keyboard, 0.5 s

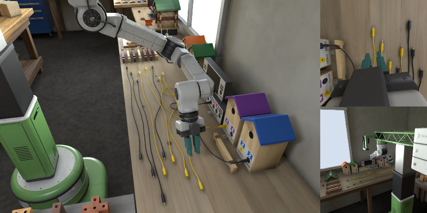R 120 622 562, 14 91 -40, -94 0 -33, 20. Base. Camera 712, 0 60 80, 100 0 0

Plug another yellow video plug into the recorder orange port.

> a19 f21 s28 e11
